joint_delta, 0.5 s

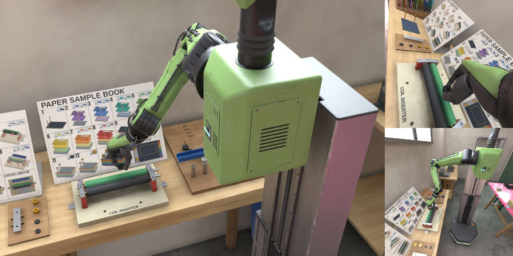R joints -51 69 114 -51 105, 270 -466 134, 0 0 -100, 71 -71 0, 8, tips 16 31 124, 16 64 125, 7 45 63, -10 42 56. Torso joints 899. Base. Camera 369 632 1052, -24 -78 -58, -95 31 -1

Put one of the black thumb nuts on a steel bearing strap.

R499501501500501492t501515495i502485495m500500500r500500500 B621500500
